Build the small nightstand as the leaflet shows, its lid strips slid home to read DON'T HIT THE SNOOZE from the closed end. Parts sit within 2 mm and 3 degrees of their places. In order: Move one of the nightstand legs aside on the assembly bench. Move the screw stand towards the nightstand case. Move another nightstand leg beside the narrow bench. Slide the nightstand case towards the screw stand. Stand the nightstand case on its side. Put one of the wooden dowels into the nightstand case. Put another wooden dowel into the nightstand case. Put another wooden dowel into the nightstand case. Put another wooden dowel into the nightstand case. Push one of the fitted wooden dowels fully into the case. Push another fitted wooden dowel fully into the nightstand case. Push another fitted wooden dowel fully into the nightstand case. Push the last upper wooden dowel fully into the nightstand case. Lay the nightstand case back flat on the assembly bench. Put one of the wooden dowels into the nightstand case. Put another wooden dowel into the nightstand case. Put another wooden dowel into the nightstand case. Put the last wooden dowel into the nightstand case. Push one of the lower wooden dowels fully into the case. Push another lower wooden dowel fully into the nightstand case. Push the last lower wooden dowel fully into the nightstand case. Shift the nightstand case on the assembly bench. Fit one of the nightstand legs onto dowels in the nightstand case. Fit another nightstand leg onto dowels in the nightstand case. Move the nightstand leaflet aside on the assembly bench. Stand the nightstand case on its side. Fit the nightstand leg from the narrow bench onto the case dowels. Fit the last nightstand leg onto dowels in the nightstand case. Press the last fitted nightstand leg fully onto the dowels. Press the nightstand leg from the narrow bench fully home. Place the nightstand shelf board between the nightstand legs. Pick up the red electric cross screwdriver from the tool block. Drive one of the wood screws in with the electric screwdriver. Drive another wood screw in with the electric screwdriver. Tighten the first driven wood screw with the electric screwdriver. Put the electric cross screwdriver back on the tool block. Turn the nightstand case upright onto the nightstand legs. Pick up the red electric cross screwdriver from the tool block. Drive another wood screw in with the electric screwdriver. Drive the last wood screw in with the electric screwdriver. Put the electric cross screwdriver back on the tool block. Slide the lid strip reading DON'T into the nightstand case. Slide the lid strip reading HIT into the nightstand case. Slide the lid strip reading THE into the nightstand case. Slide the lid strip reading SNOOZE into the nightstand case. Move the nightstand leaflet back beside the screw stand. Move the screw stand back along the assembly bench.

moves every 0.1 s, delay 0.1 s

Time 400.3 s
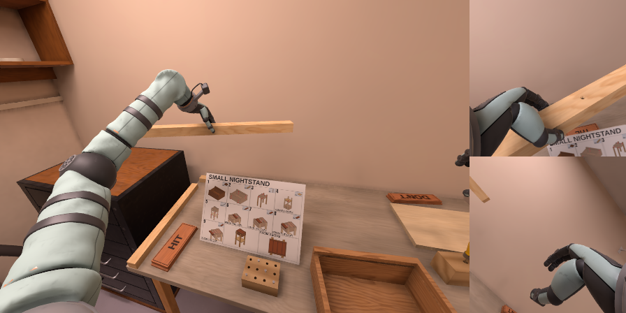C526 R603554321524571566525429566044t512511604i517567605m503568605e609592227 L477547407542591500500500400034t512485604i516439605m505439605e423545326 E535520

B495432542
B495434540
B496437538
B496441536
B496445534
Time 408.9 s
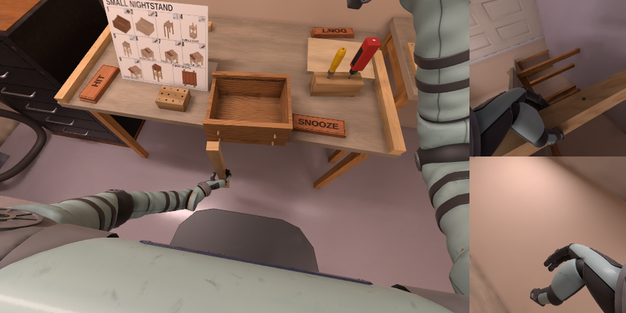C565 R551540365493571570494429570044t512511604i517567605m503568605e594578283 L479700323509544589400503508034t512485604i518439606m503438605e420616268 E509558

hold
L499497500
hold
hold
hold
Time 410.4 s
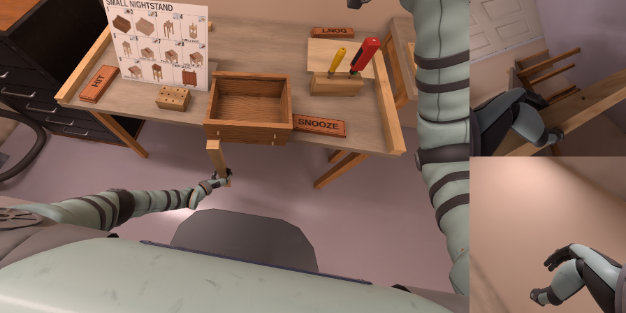C565 R551540365493571570494429570044t512511604i517567605m503568605e594578283 L480700324509544589400503508034t513485604i518439606m503439605e421616269 E509558

hold
hold
R487505490499499495500t501495501i500506501m500505500
R473512481497499489500t501490501i500510501m500510500
R465516476496498486500
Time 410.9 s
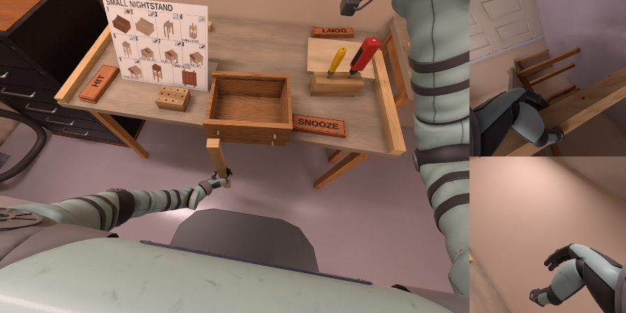C565 R547542362496572569489431571050t512508605i517571606m503570606e594578283 L480700324509544589400503508034t513485604i518439606m503439605e421616269 E509558

R460520475496496484500t500495500
R459524475496494483500
R461525475496493484500
R463527475496492485500
R464529476497491485500
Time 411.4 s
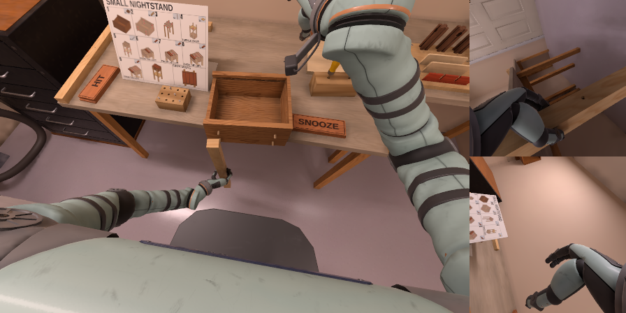C565 R527556349512575565463443573063t513501605i517577606m503578605e585582286 L480700324509544589400503508034t513485604i518439606m503439605e421616269 E509558

R465531477498490485500e490506501
R467533478499490485500e492506500
R469535479499489486500e493507498
R470537479499488487500e494507497
R472539479499488487500e496506497
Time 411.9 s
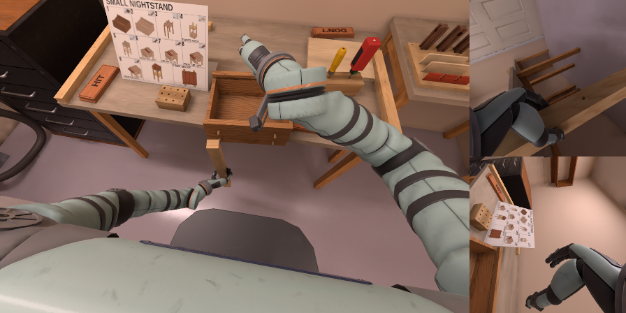C565 R508574338521572566436459565063t513501605i517577606m503578605e579586286 L480700324509544589400503508034t513485604i518439606m503439605e421616269 E509558

R473540479500488487500e497505498
R475541480500487488500
R477542481500487489500
R478542482501487490500
R479543482501487490500e497502500
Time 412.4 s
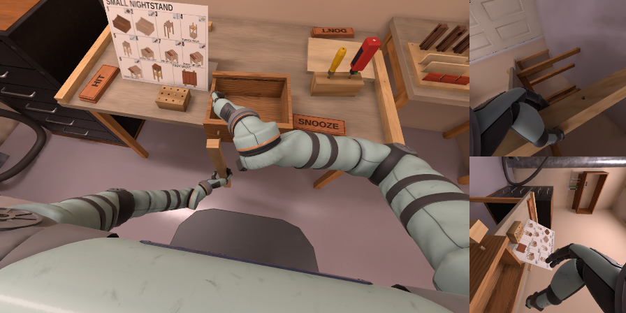C565 R493600327521565573413478545063t513501605i517577606m503578605e576590284 L481700324509544589400503508034t513485604i518439606m503439605e421616269 E509558

R480544482501486490500e496500501
R482545482501486491500e495502500
R483545483501487492500e493503500
R484545483502487492500e491503500
R487540485502488493500e491502500
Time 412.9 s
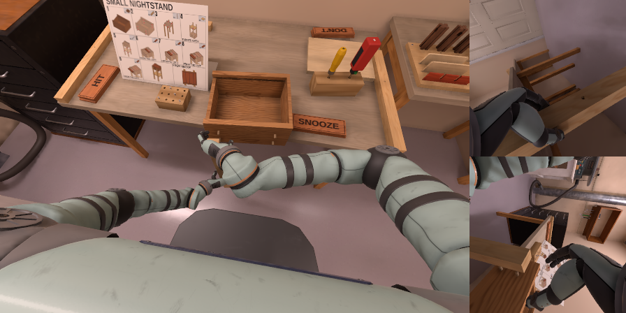C565 R483623319514560579403492524063t513501605i517577606m503578605e573591283 L481700324509544589400503508034t513485604i518439606m503439605e421616269 E509558

R490534488501490494500e492502500
R493524491500493496500e493502500
R495514494500496498500e495501500
R498506497
hold
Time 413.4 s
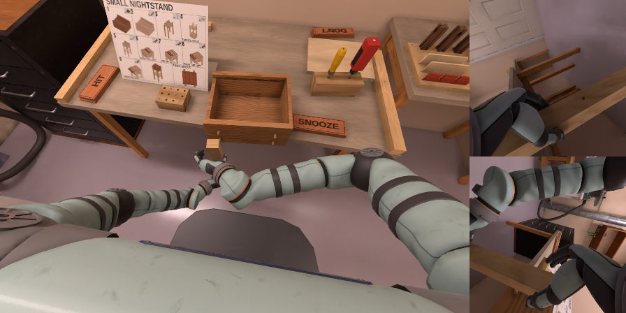C565 R478638314508557582401500510063t513501605i517577606m503578605e569593283 L481700324509544589400503508034t513485604i518439606m503439605e421616269 E509558

hold
hold
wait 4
R503499498
R504500498
R503500498
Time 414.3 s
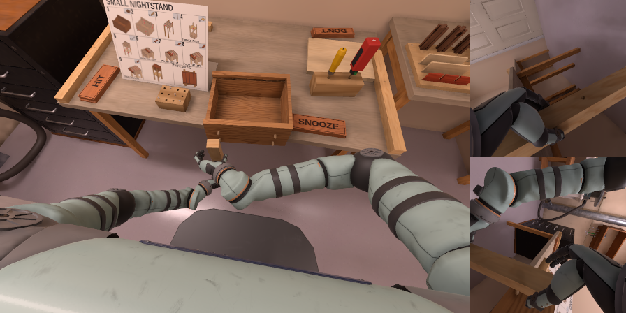C565 R479638314508558581401499510063t513501605i517577606m503578605e569593283 L481700324509544589400503508034t513485604i518439606m503439605e421616269 E509558

R503499498
R502499498
hold
hold
hold
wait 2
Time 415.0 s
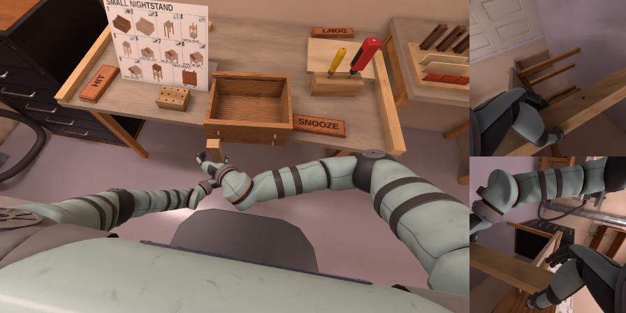C565 R480639314508557581401499510063t513501605i517577606m503578605e570594282 L481700324509544589400503508034t513485604i518439606m503439605e421616269 E509558

hold
R498507507502498498500
R496514514503497497500
R497513514502497498500
R499509512
R501506509
